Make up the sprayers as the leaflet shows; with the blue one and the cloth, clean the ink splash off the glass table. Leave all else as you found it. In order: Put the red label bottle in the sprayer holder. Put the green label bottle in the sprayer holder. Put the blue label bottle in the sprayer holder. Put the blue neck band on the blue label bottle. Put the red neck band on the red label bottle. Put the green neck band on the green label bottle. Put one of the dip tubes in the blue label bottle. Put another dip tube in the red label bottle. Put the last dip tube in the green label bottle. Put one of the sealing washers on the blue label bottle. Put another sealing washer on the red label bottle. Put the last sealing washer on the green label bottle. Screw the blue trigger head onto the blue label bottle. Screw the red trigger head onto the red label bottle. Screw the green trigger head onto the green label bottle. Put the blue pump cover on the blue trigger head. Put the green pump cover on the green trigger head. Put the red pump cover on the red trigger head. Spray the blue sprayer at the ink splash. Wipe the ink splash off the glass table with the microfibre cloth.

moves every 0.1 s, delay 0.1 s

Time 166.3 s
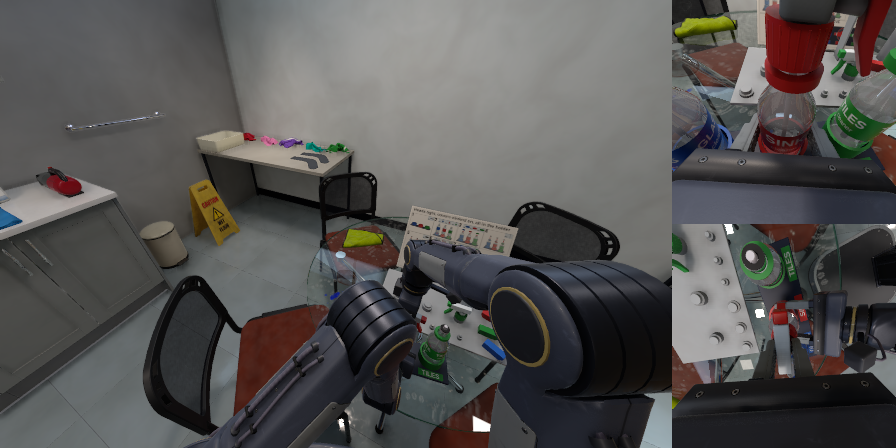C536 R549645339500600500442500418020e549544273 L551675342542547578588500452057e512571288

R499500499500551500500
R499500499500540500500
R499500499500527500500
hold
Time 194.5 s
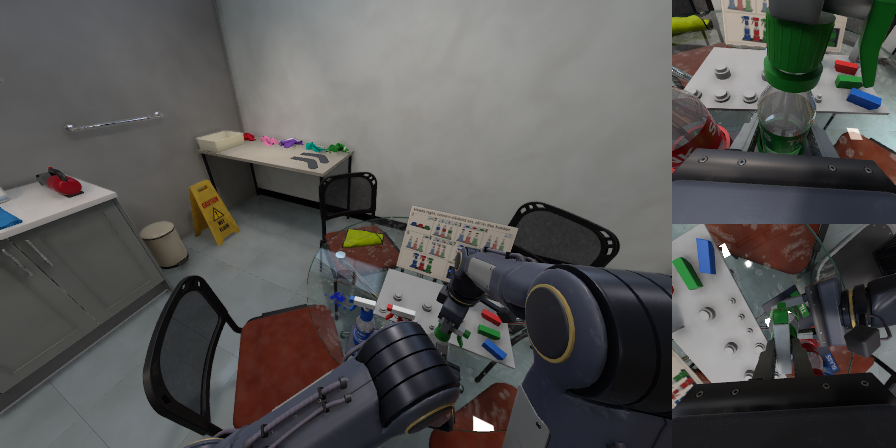C536 R575645332500600500419500442020e550543271 L576675335542547578588500453057e521576277

R499500499500548500500
R499500500500538499500
R499500500500522499500e493502503
R499500499500509500500
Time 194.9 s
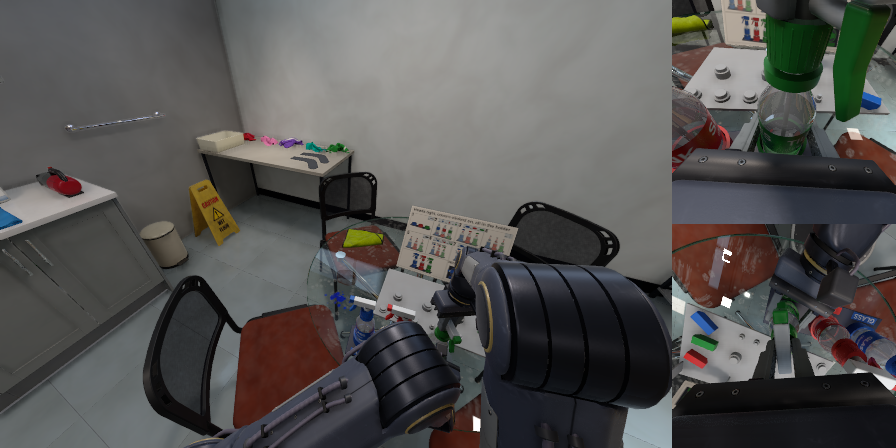C536 R575645332500600500400500502020e543544274 L576675335542547578588500453057e521576277

hold
hold
R499500499500499499520
hold
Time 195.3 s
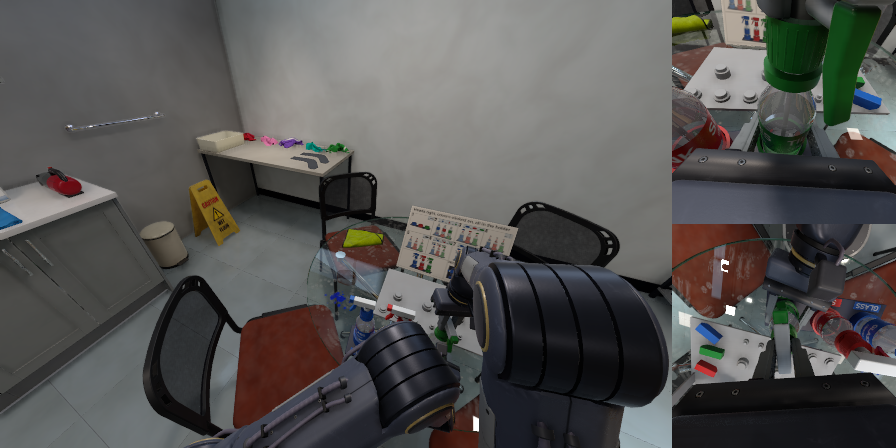C536 R575645332500600500400500506020e544544274 L576675335542547578588500453057e522576277

hold
hold
hold
hold
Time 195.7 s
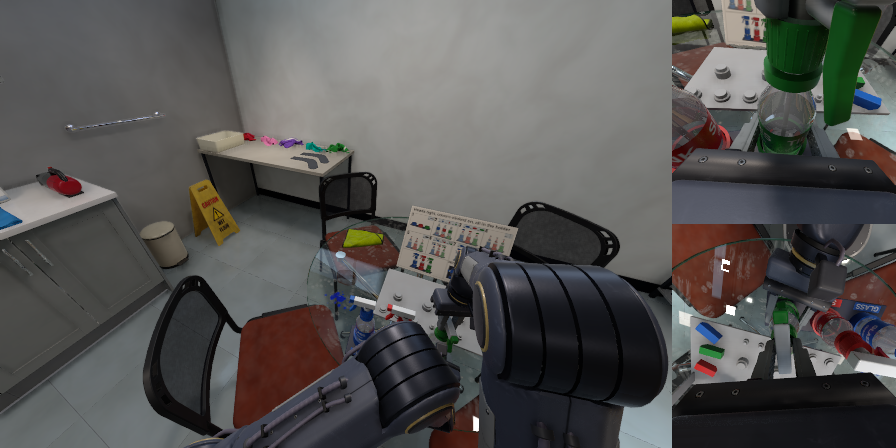C536 R575645332500600500400500505030e544544274 L576675335542547578588500453057e522576277

R498499500
R498490499500492500500
R498479499500482500500
R499475499500470500500
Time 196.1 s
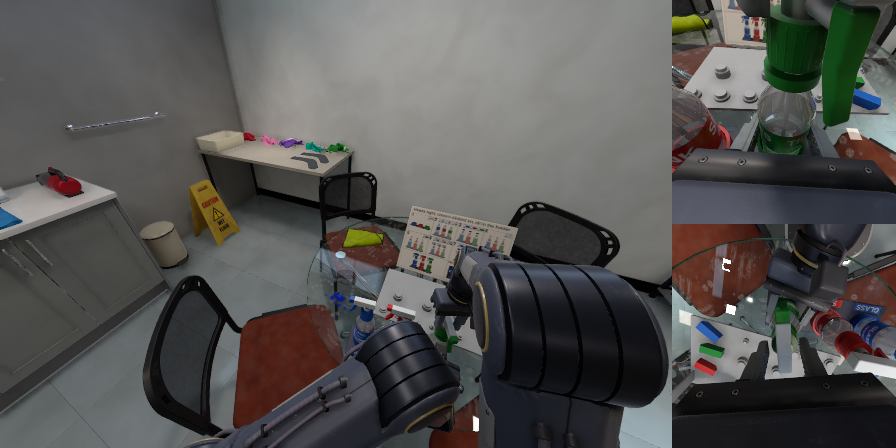C536 R575643332500600500400500497040e546543270 L576675334542547578588500453057e521576277

R499480500500459500500
R499488499500452500500
R499495499500448500500
R499499499500445500500
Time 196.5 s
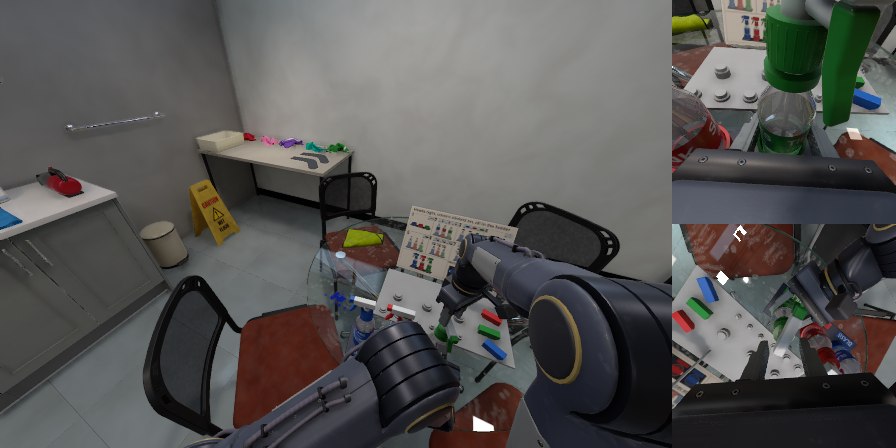C536 R575636332500600500420500439040e555540265 L576675335542547578588500453057e521576277

R499499500500443500500
R499499499500443500500
R499499499500443499500
R499499499500442499500
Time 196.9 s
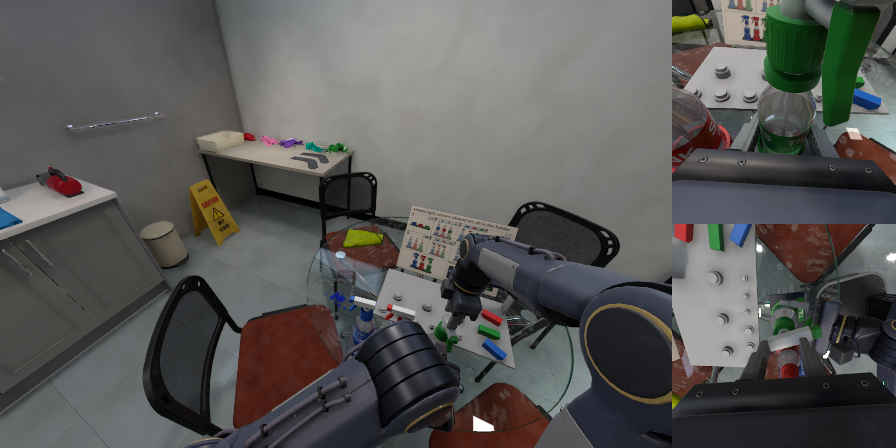C536 R575636332500600500491500400040e563540263 L576675334542547578588500453057e521576277

R499499499500442500500
R499499499500443500500
R498500499500444500500
R498506499500446500500
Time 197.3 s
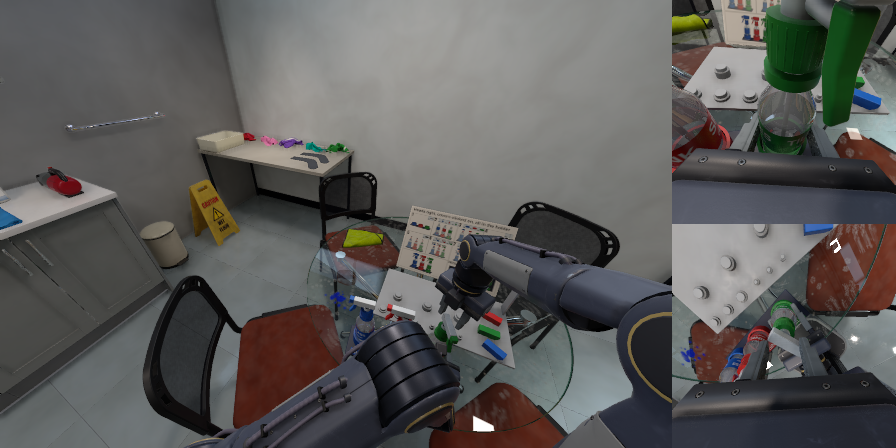C536 R575636332500600501561500421040e568541262 L576675335542547578588500453057e521576277

R499514499500451500500
R499520500500460499500
R499521499500471499460
R499514499500483500500
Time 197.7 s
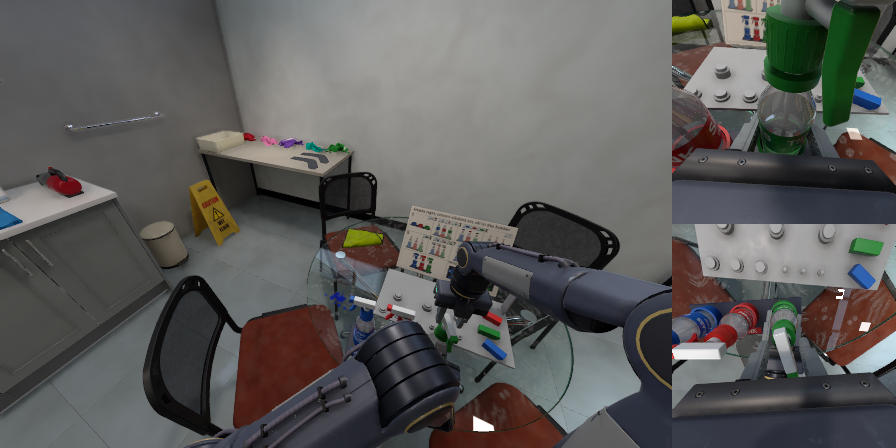C536 R575642332500600500599500485040e571542266 L576675335542547578588500453057e521576277

R499506499500493500500
hold
R499499499
hold
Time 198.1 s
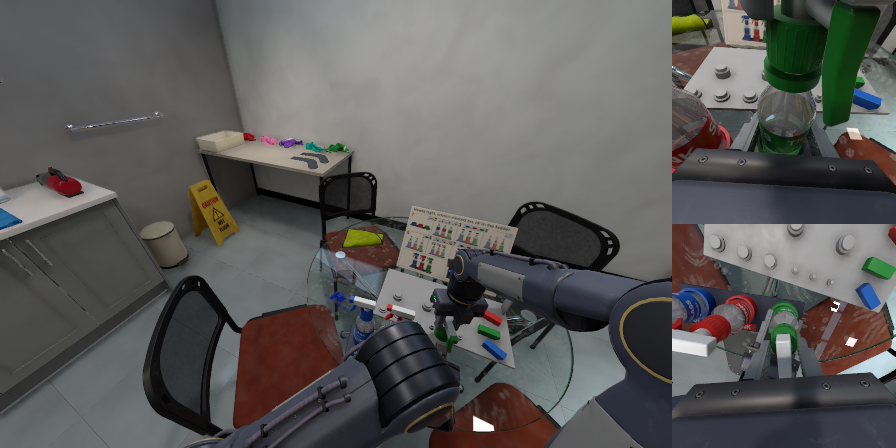C536 R575645332500600501600500495021e571543267 L576675335542547578588500453057e521576277

hold
hold
R499499499500501500500
R499499499500511500500
R499499499500524500500e492499503
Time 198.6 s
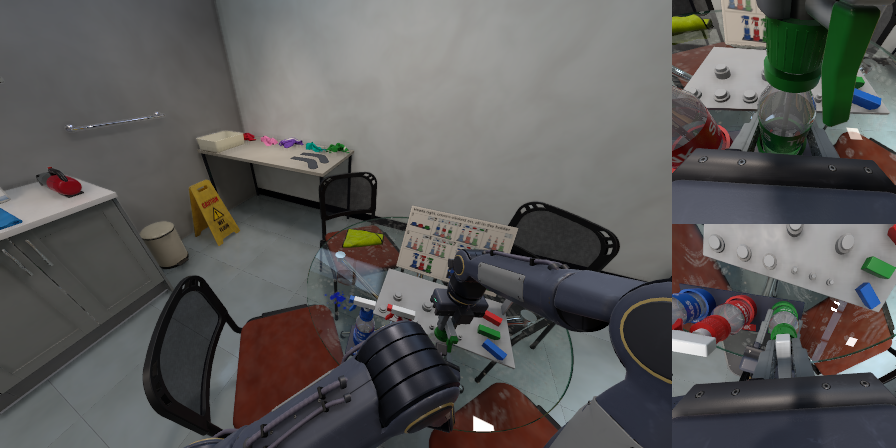C536 R575645332500600501599500489020e571543267 L576675334542547578588500452057e521576277

R499500499500539500500
R499500499500551500500
R499500499500556500500
R499500499500559500500
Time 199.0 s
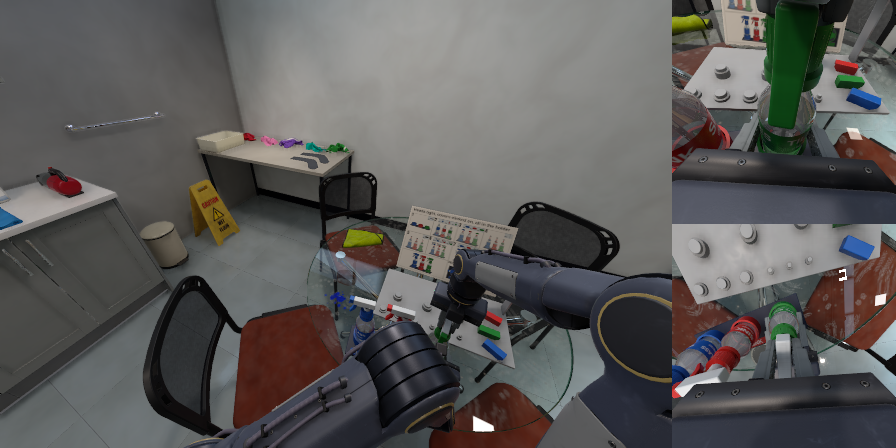C536 R575645332500600500570500428020e566542268 L576675335542547578588500452057e521576277

R499500499501558500500
R499500499501557500500e480500505
R499500500501550500500
R499500500500539500500
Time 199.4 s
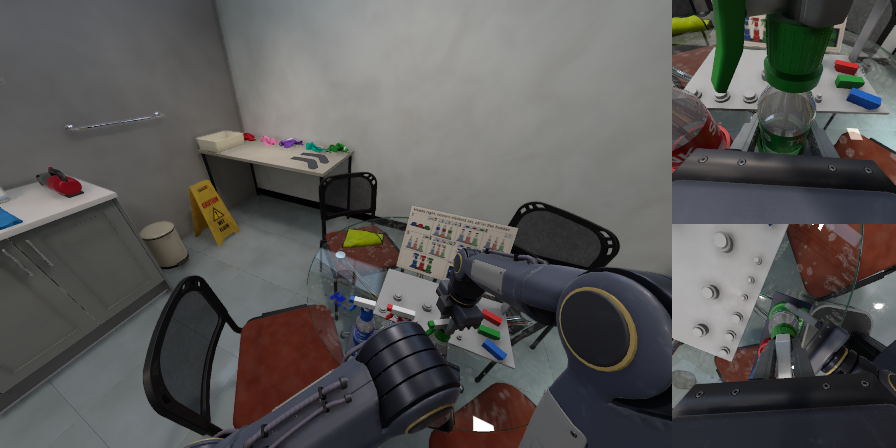C536 R575646332500600500496500400020e559542270 L576675335542547578588500452057e522576277

R499499500501530500500
R499499499501524500500
R499499499501519500500
R499499500500516500500
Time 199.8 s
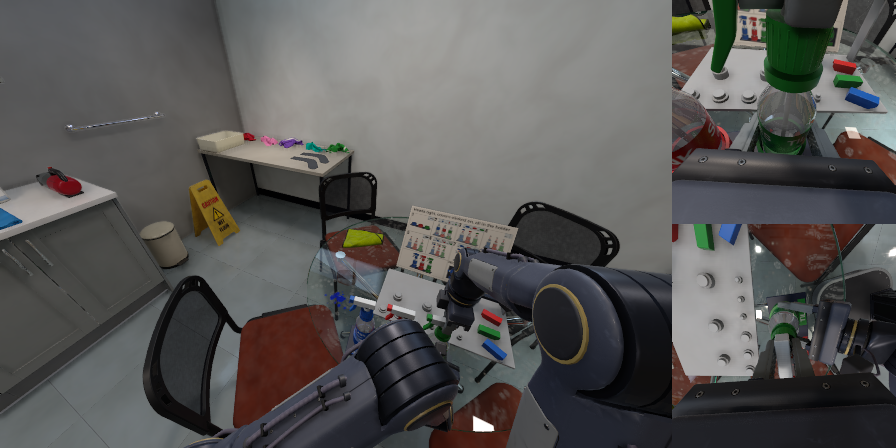C536 R575645332500600500462500408021e555542270 L577675334543547577587500451057e521576278

R499499500500510500500
hold
hold
R499499499501502500518 L499499499500498500518
hold
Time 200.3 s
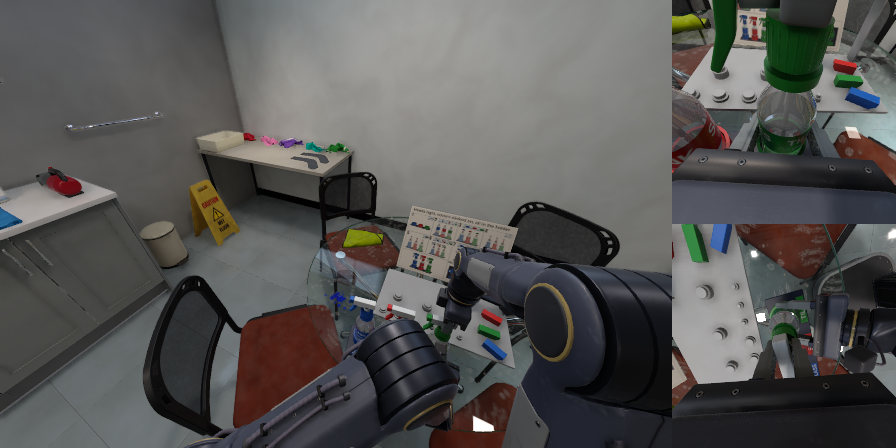C536 R575645332500600500455500411020e554542271 L576675334543547577587500451058e521576277

hold
hold
L499499500500499500500
hold
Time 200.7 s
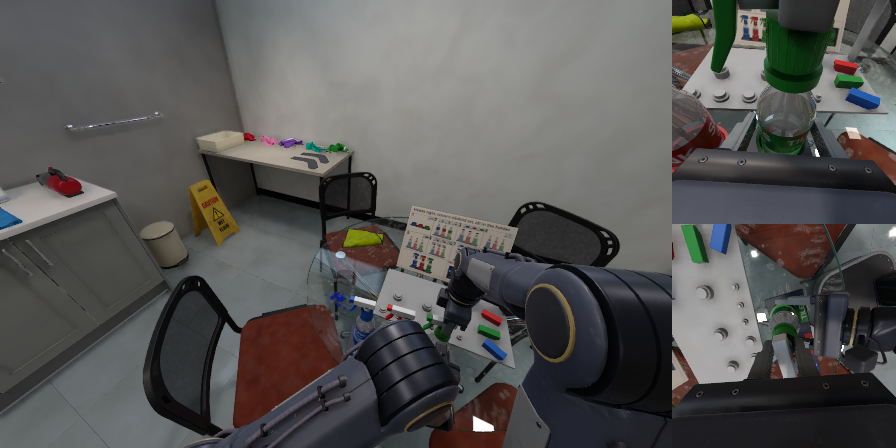C536 R575645332500600501454501411038e554542270 L577675334542547577588500452076e521576277

hold
hold
R499486499 L493494489
R500474499 L487487479
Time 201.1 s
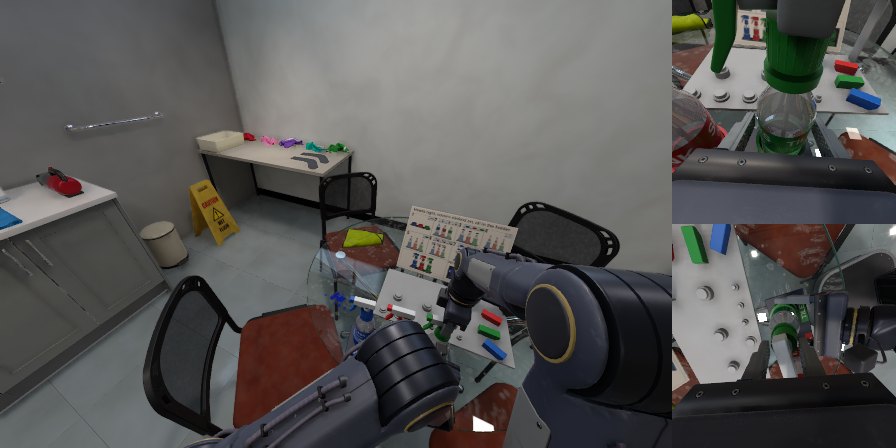C536 R575643332500600501453501412038e554542269 L575674333542548577588500453076e521575276

R506471499500501500500 L478479473500501500500
R514476501500502500500 L470475473500502501500
R526486502499504500500 L462473479499505501500
R535498503499507499497 L458474488497507501510
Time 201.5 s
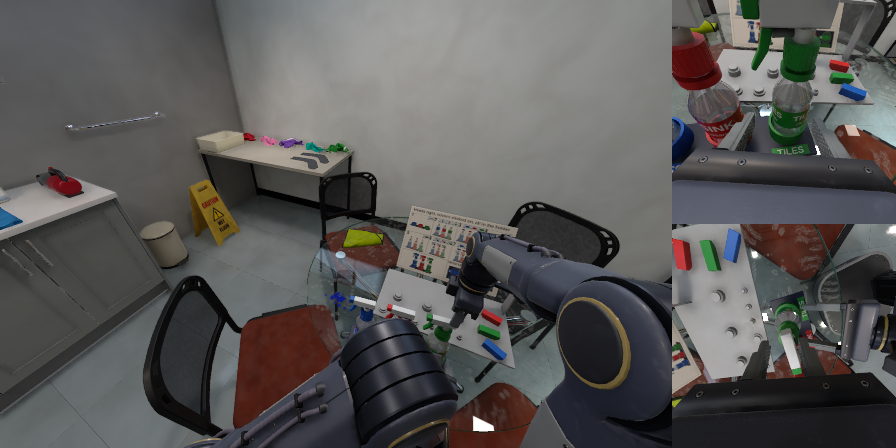C535 R581634333500600500451500413038e557541266 L564664323545548575586500449076e512563272

R543509504500510499500 L455477496497508502500
R547516504500511500500 L453478500497508502500
R549521503501511500500 L452478503497508502500
R546525503501511499500 L453480507497507503500
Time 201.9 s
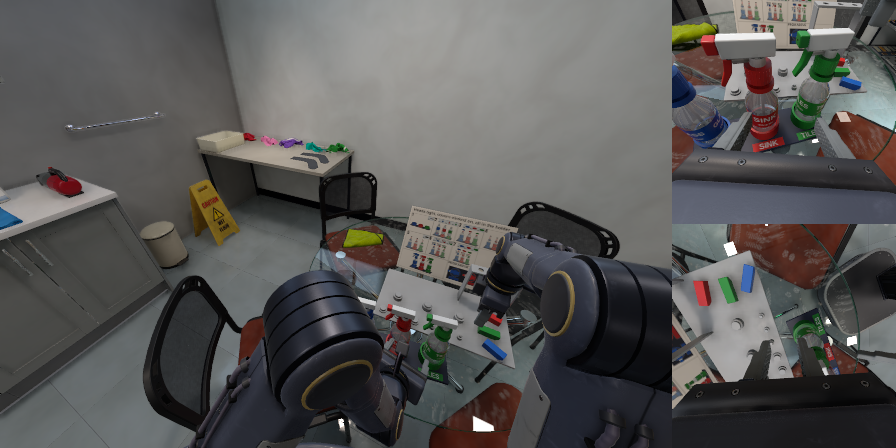C536 R601640335500600500438500422035e562545277 L545655322552553567579500439086e491549277

R543530503500512499500 L453482510498506502500
R541534503500512500500 L452483513499504501500
R536539503501511500500 L451484517
R530542502501511499500 L454485518
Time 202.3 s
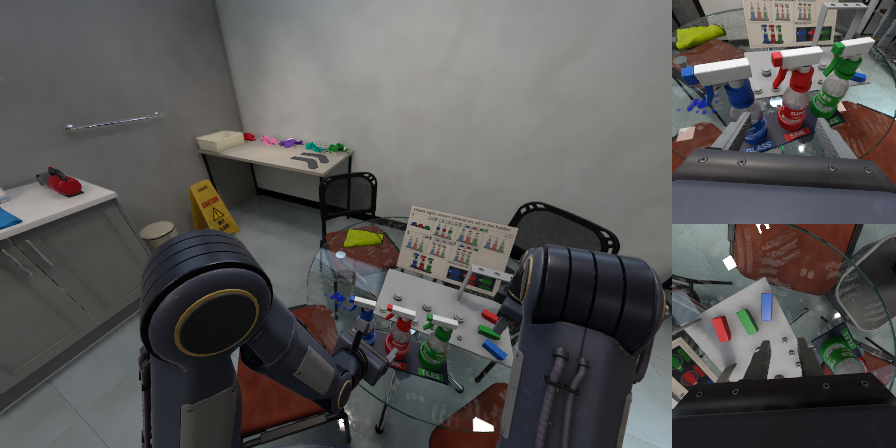C536 R619655336500600500425499433035e571555290 L524648327555556562575500434086e465542281

R523546501500511499500 L454487521500500500500
R516548501500510500500 L454489524
R509540500501506500500 L455491526
R503529499 L457493526
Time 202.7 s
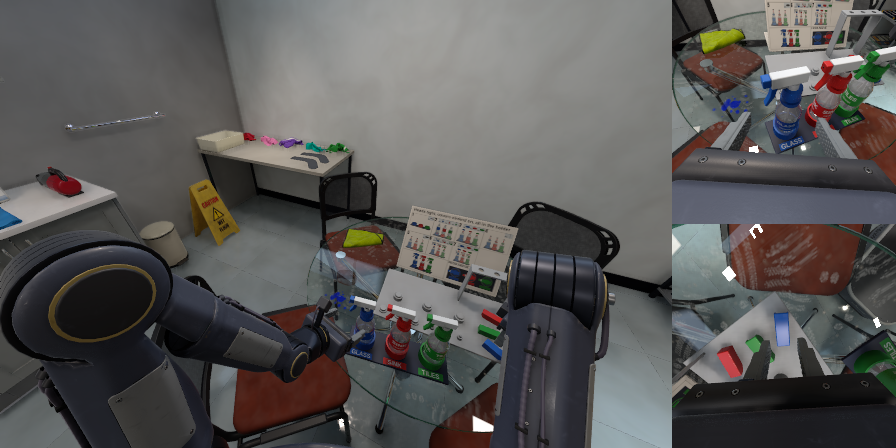C536 R627674337500600499417499444035e578567301 L505643337555556562575500434086e443541279

R500516499 L456494529
L460496529
L467498525
R500499499 L476499518
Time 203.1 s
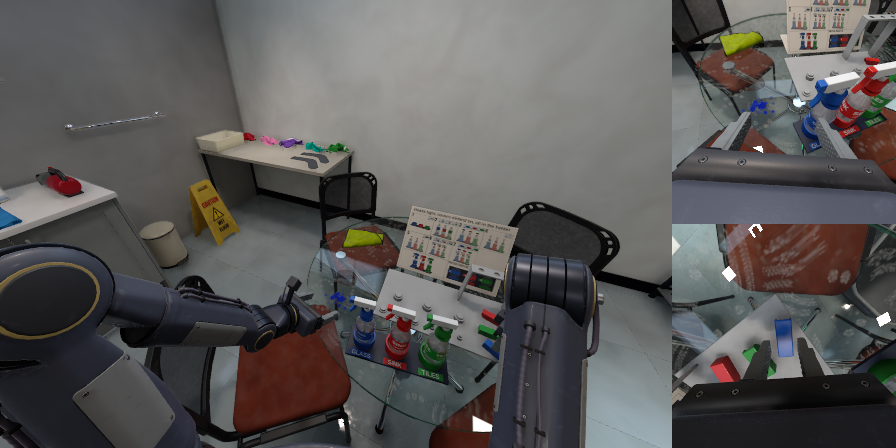C536 R627679337500600500417500444035e579569302 L489641349555556562575500434086e432543277

L487499509
L496499502
hold
hold
hold
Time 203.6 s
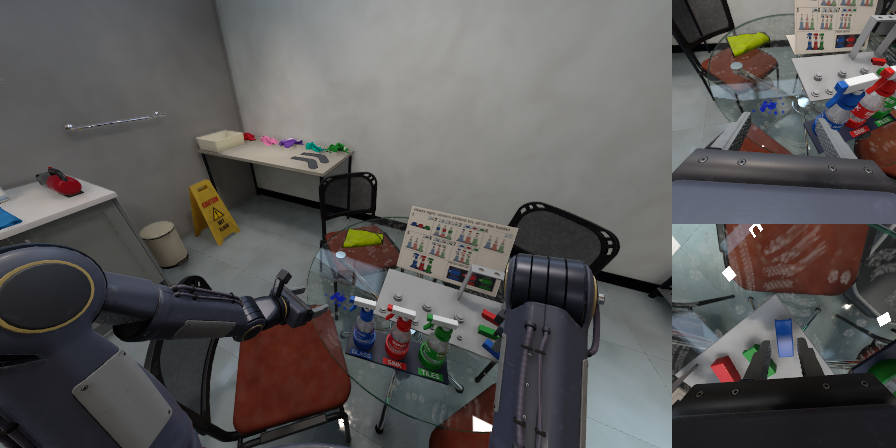C536 R627679337500600500417500444035e579569302 L485641352555556562575500434086e430544278

hold
hold
L501500499
hold
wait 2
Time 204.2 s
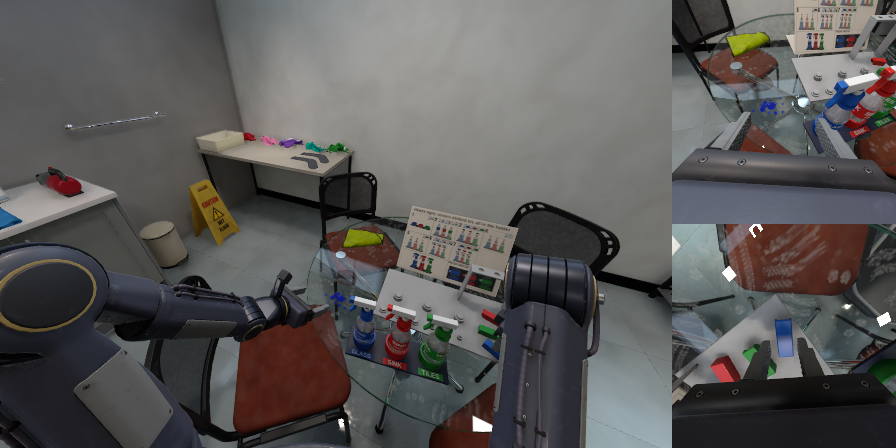C536 R627679337500600500417500444035e579569302 L486642352555556562575500434086e430544278

R499509500500501500500
R498519500
R499522499
R500517499
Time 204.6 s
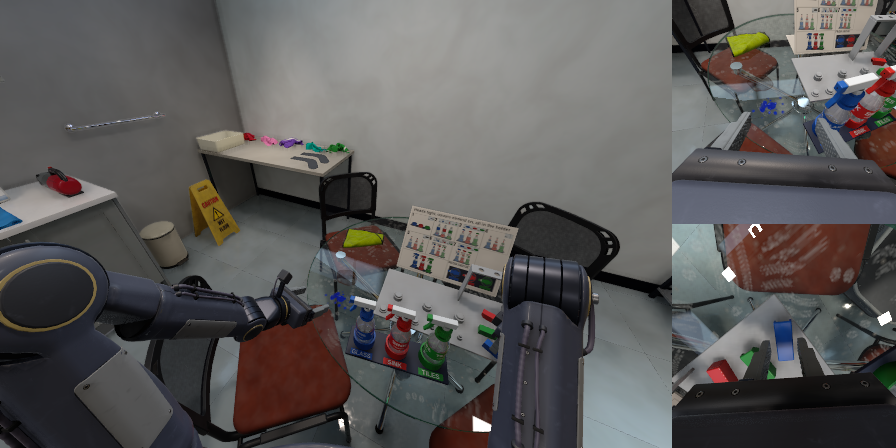C536 R627683337500600500417500445035e580571304 L486642352555556562575500434086e430544278

R500509499
R499502500
hold
R500499499500500500465
R500499499
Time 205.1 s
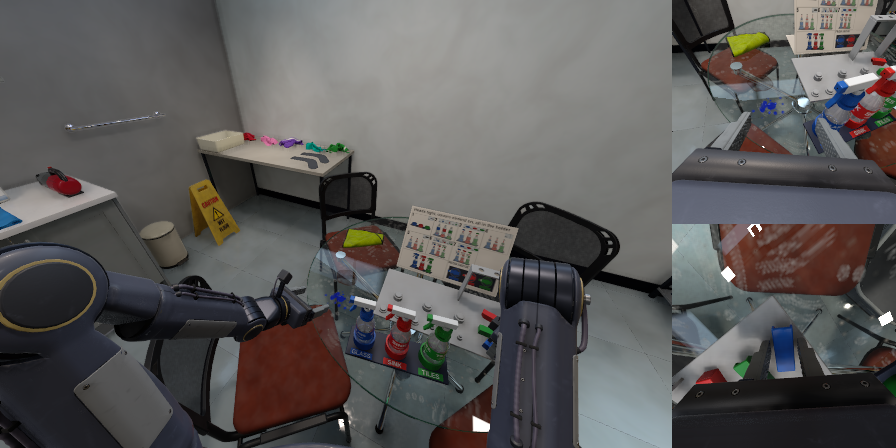C536 R627688337500600500416500445035e581574306 L486642352555556562575500434086e430544278

hold
hold
hold
hold
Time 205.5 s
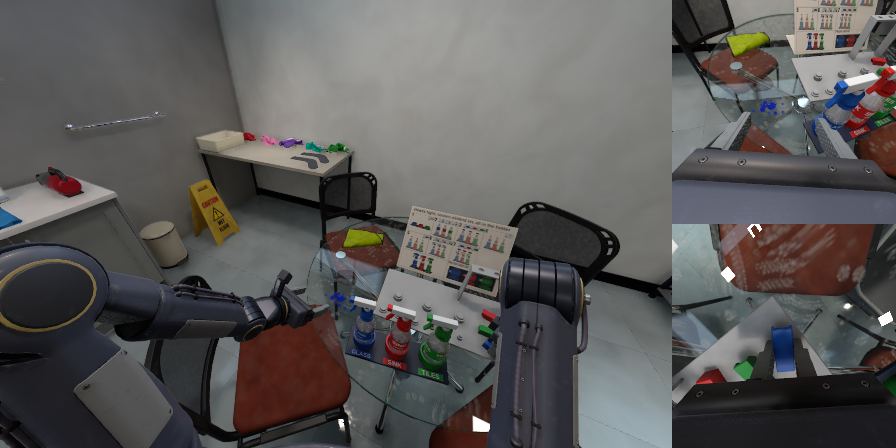C536 R627688337500600500416500445023e581574306 L486642352555556562575500434086e430544278

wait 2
R499486499
R499472500500498500500
R495460501500490500500 L499499498
R490454502500479500500
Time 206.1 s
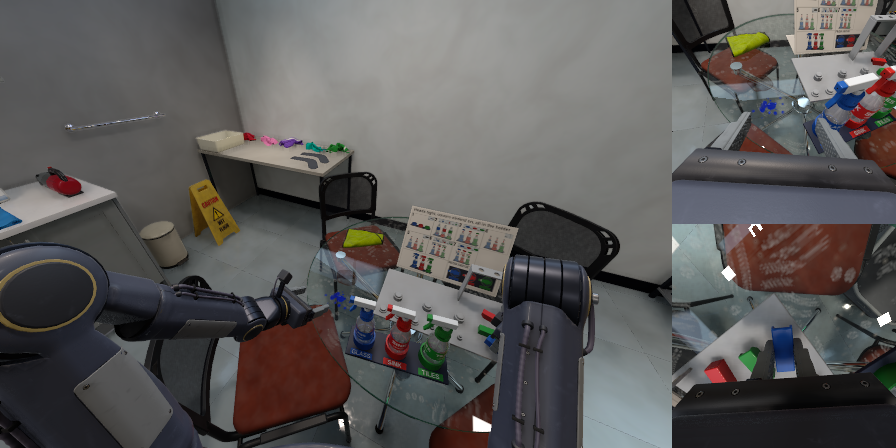C536 R627680337500600500418500443023e580571304 L486642352555556562575500434086e430544278

R481452505500464500500
R473456507500453500500
R466460509499448500500
R461464510499446500500
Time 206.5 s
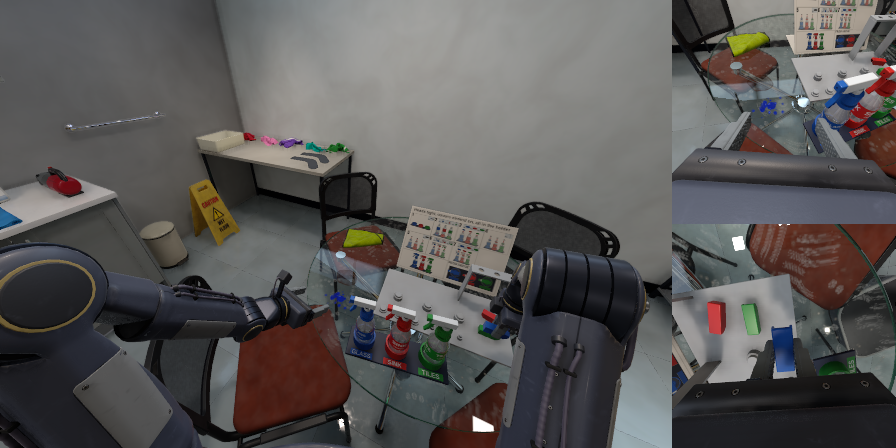C536 R616659340500600500471500404023e575556290 L486642352555556562575500434086e430544278

R458470509500447500500
R456474509500448500500e491486482
R453476508500447500500e491489485
R452478508500447500500
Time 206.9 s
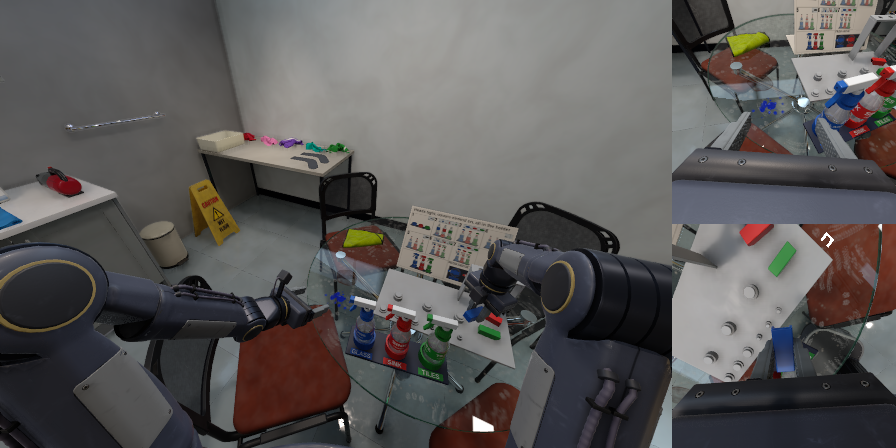C536 R597647345501600500548500412023e571549282 L486642352555556562575500434086e430544278

R451480507500447500500
R450482506499447500500
R449484505499447500500
R450486504500448501500
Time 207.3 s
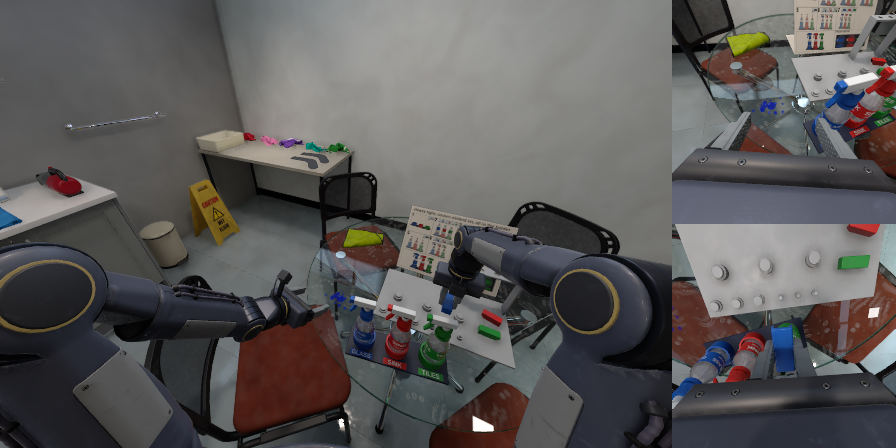C536 R578640347501600500593499463023e570547278 L486641352555556562575500434086e430544278

R449487503500447501500
R448487502500446500500
R448489501500447500500
R448490499500448500500
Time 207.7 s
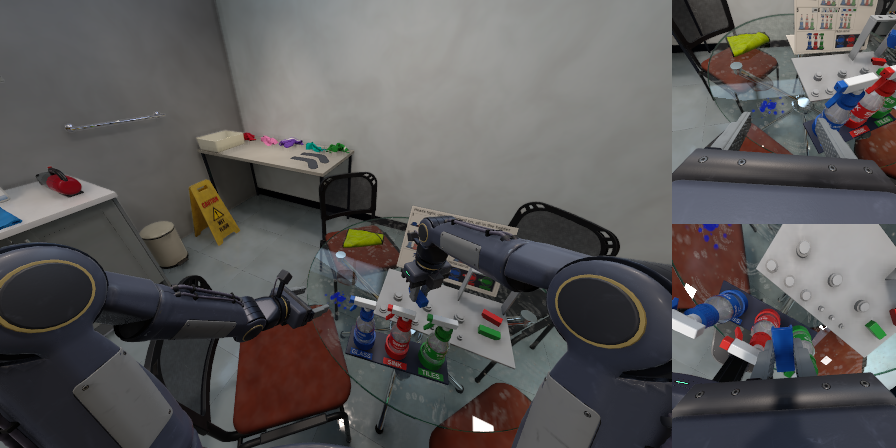C536 R554634349501600500587499549023e567546277 L486641352555556562575500434086e430544278

R448491498500448500500
R450493497500452500500
R451496496500464501500
R456500495499481500500
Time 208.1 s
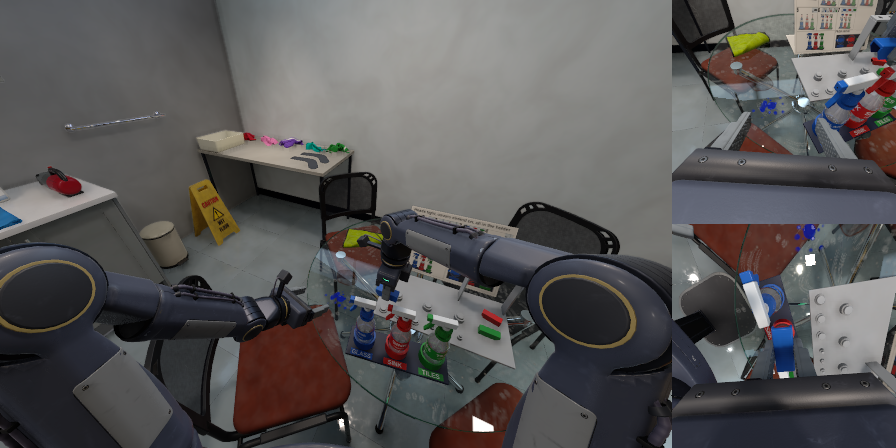C536 R532632348501600500538499593023e563547280 L486641352555556562575500434086e430544278

R468505496500491500500
R482509497
R494507498
hold
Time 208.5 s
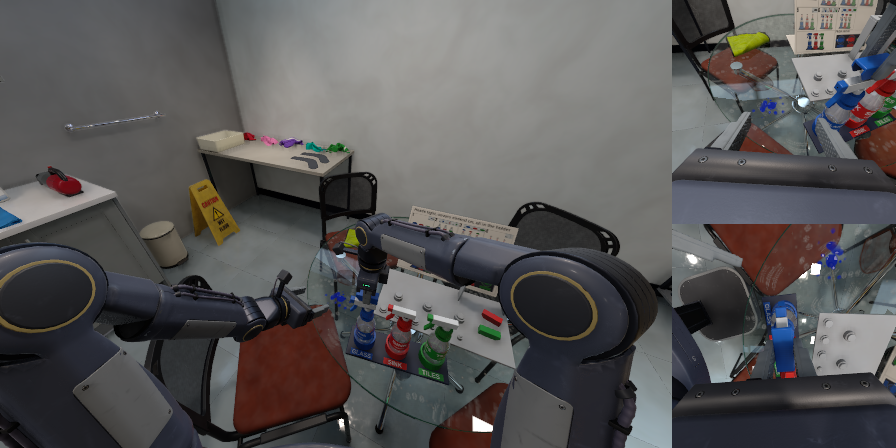C536 R523635347501600500530500595023e559548283 L486642352555556562575500434086e430544278

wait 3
R501500499
R502500499
hold
hold
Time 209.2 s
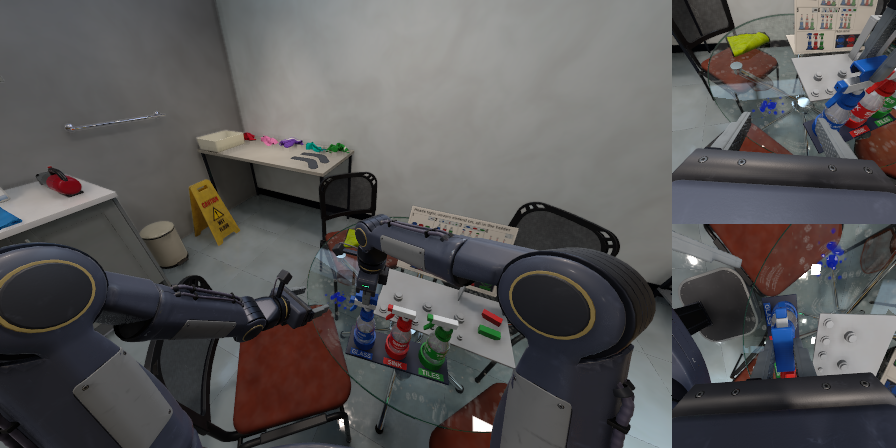C536 R523635347501600500531500595023e559548283 L486641352555556562575500434086e430544278

hold
R501500498
R501502498
R501504498500501500500
R501505498
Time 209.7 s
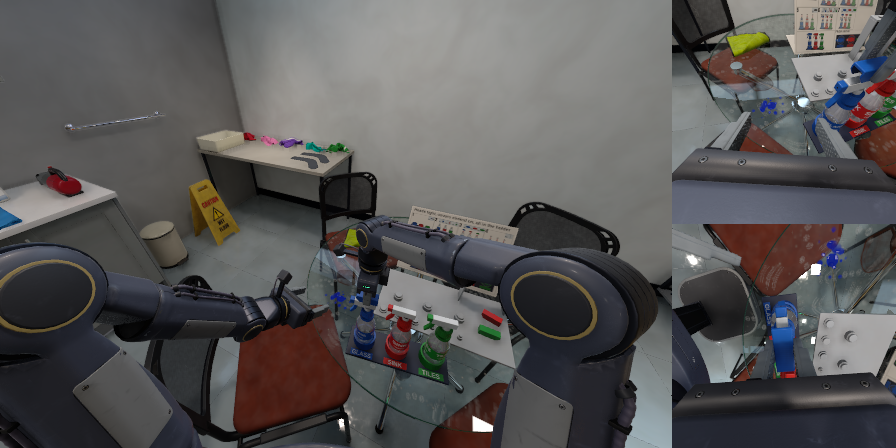C536 R523636347501600500531500595023e559548283 L486641352555556562575500434086e430544278

R501505498
R501505499
R500505499
R500505499
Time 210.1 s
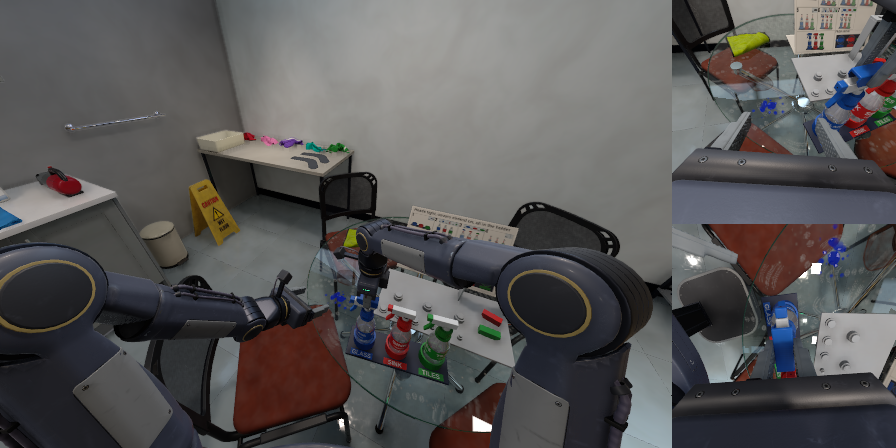C536 R523638346501600500531500595023e559549284 L486642352555556562575500434086e430544278

R500504499
R501503499
hold
hold
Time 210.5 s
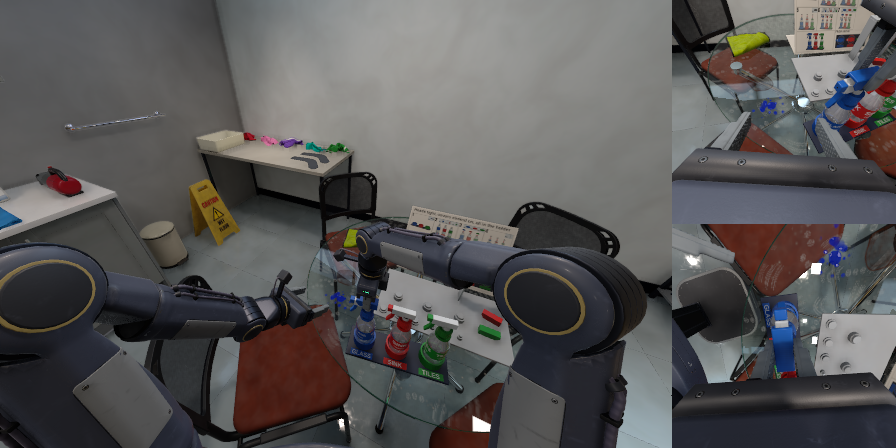C536 R524640346501600500531500595023e559549284 L486641352555556562575500434086e430544278

hold
R500502499
R500505499e496501501
R500507499e496501502
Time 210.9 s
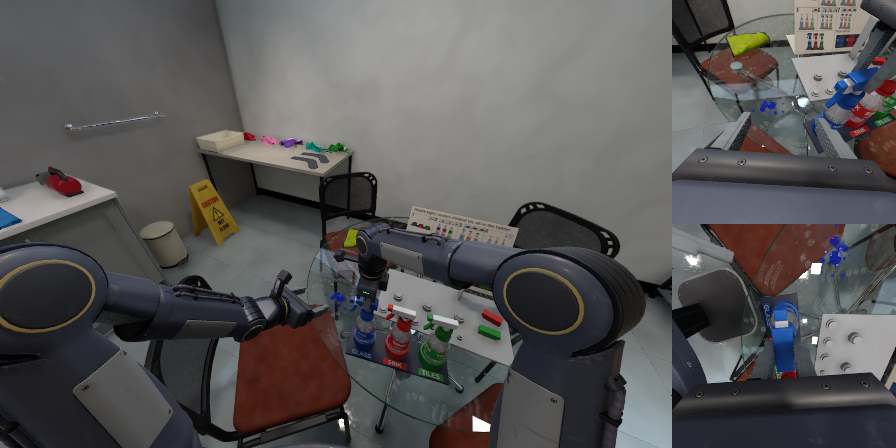C536 R524640347501600500531500595023e558549284 L486641352555556562575500434086e430544278

R500509498e497502504
R501513499e498503505
R501516498
R500516498
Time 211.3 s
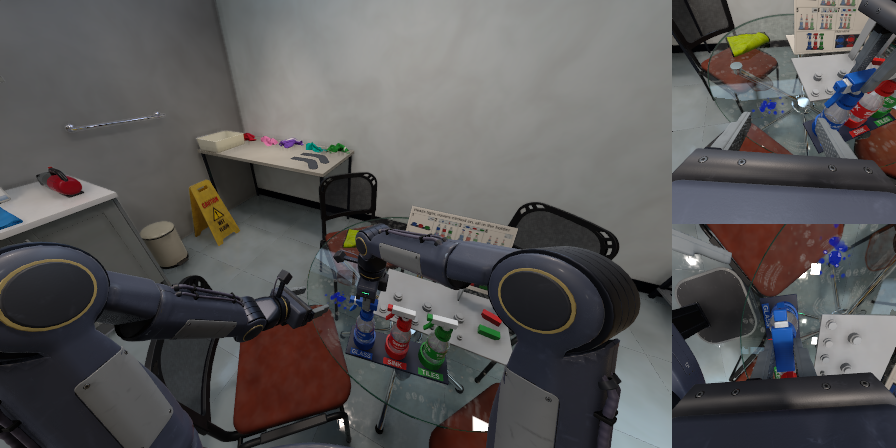C535 R523641347501600501531499595023e558549285 L486642352555556562575500434086e431544279

hold
hold
R500508498
R500501498500500500512
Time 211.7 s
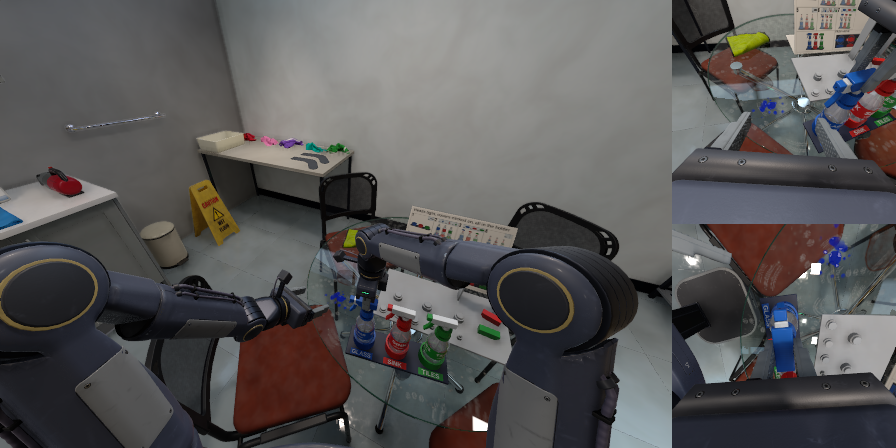C535 R523641347501600500531499595023e558549285 L486642352555556562575500434086e430544279

R500499499
hold
hold
hold
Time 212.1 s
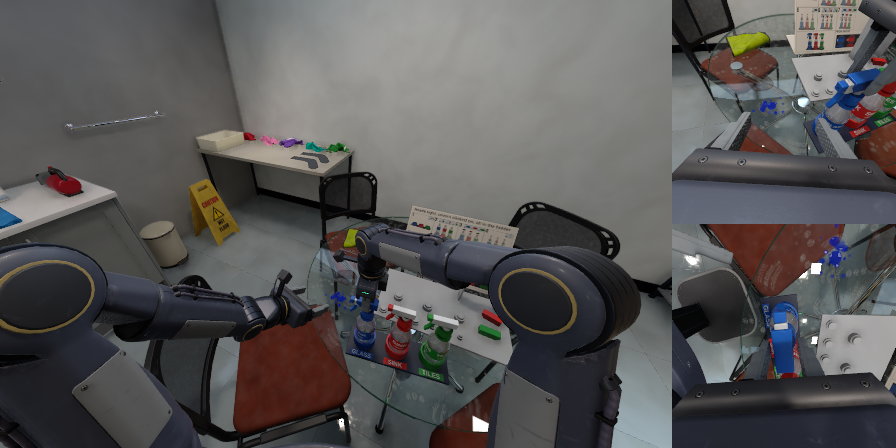C536 R523641347501600500531499595035e558549284 L486641352555556562575500434086e430544278

hold
R502486499
R505474499
R516472499
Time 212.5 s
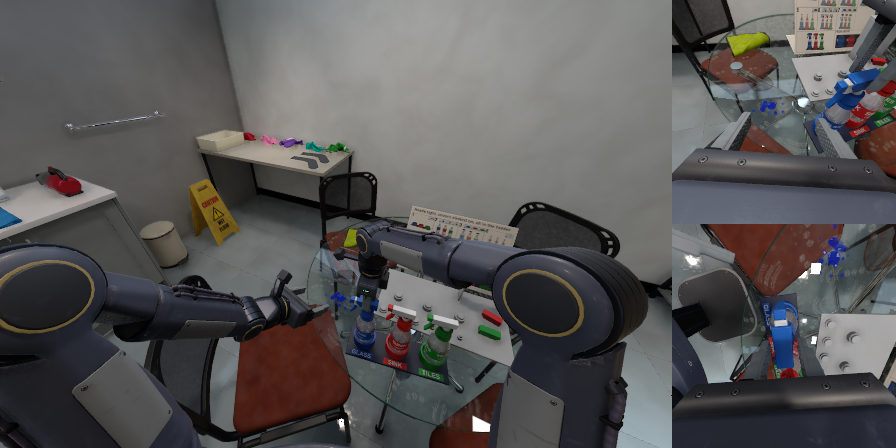C536 R524635347501600501531499595035e559548282 L486641352555556562575500434086e430544278

R529479500
R542491501499502500500
R550502501
R554511501500503500500
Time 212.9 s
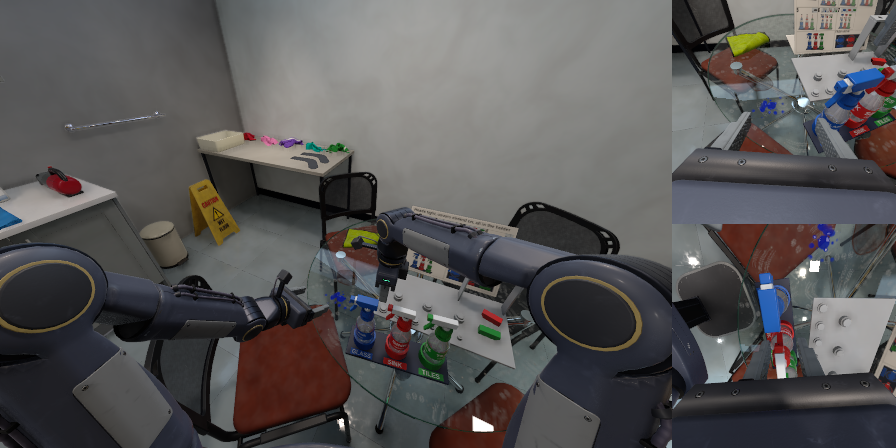C536 R540631347501600500533500594035e566547278 L486641352555556562575500434086e430544278

R555514501
R553516501500503500500
R553518501500503500500
R552519501500503500500
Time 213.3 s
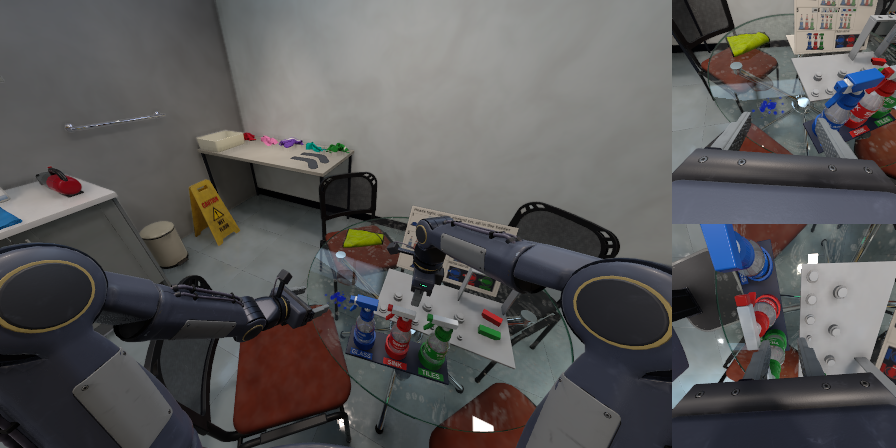C536 R563638348500600500537500593035e574548277 L486641352555556562575500434086e430544278

R553520501500503500500
R552521502
R551522501501502500500
R551523501501503500500
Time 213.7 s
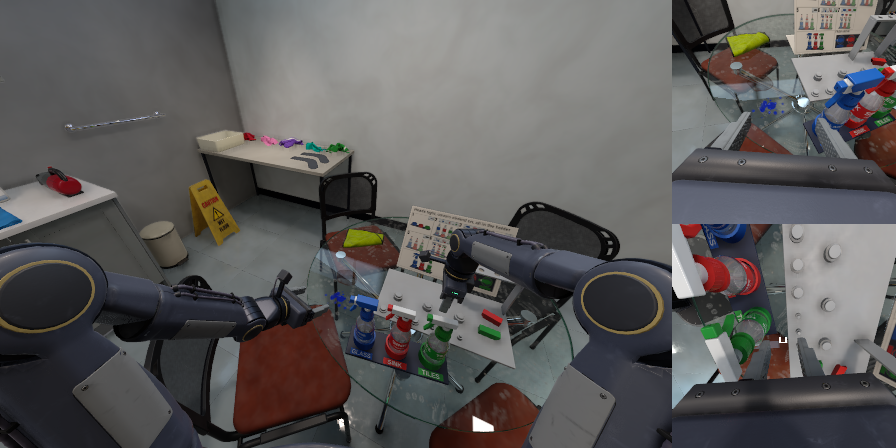C536 R585647349500600500540500592035e582552280 L486641352555556562575500434086e430544278

R551524501500503500500
R551525501500503500500
R548525501500503500500
R548527501500503499500
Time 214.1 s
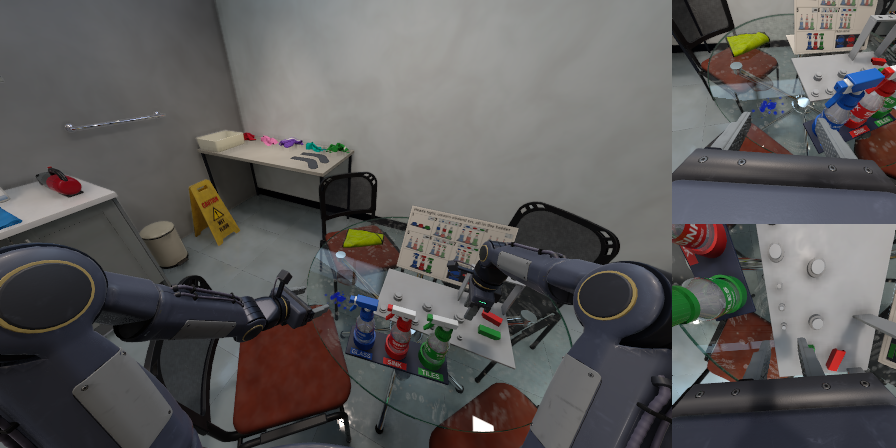C536 R607658350499600499544501590035e589559286 L486641352555556562575500434086e430544278

R547529501
R545531501501502500500
R541532501501502500500
R531532501e513526515
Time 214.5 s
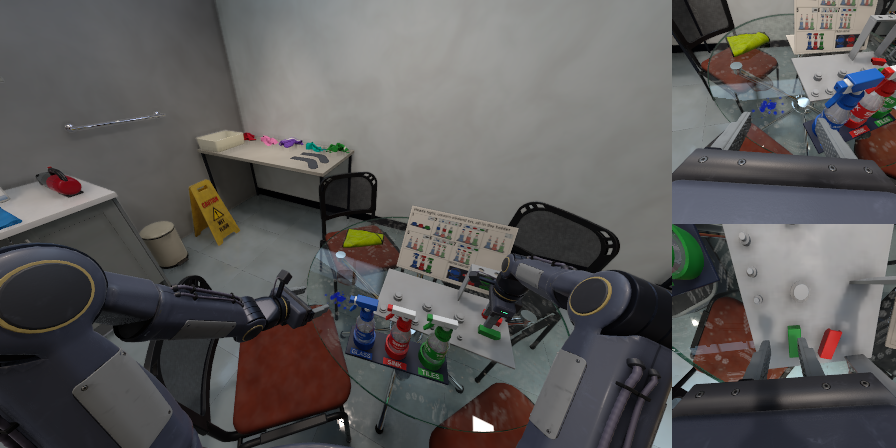C536 R627672351499600500547501588035e599570292 L486641352555556562575500434086e430544278

R516526500
R506514500
R502504499
hold
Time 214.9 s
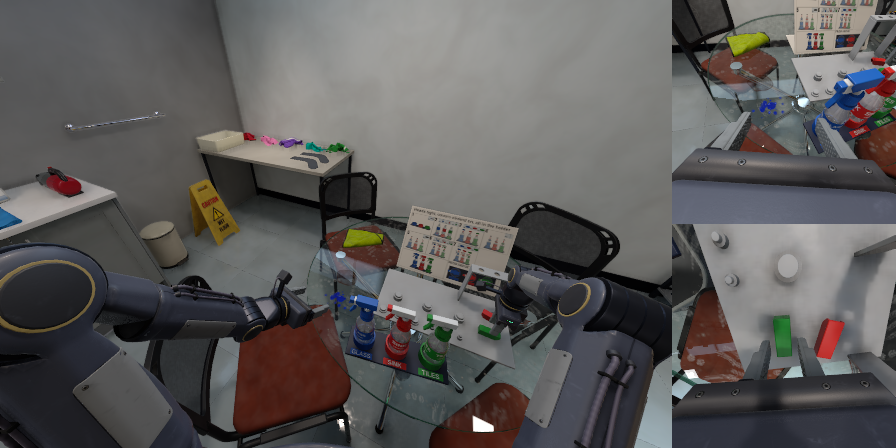C536 R631679351499600500547500588035e601576295 L486642352555556562575500434086e430544278

hold
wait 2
R498499499
hold
R498498500
